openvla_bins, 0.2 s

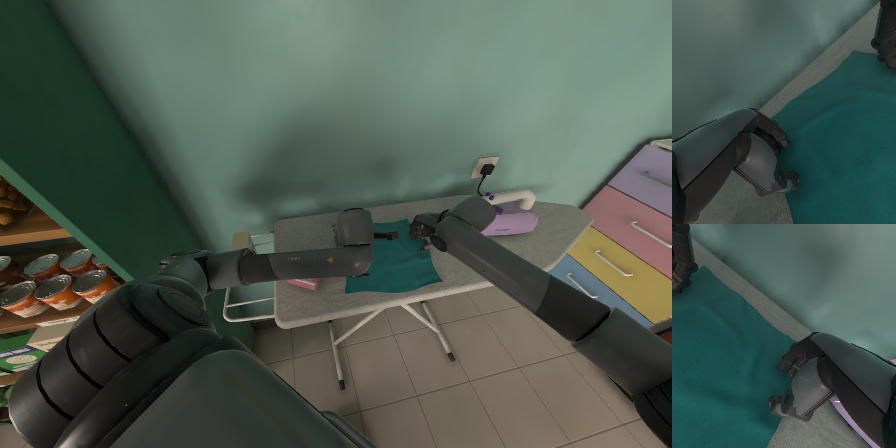R 256 54 687, 0 72 69, -15 -68 71, 38, tips 17 20 123, 26 74 125, 6 74 124, -15 75 121. L 42 75 666, 0 73 69, 13 68 -72, 38, tips 17 -19 124, 26 -74 125, 6 -74 124, -15 -75 121. Camera 1408, 0 -73 -69

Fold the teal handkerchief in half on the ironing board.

128 129 128 128 128 128 85 128 131 128 128 126 128 128 125 128 128 125 128 128 128 128 128 128 128 82 128 124 128 128 132 128 128 131 128 128 131 128
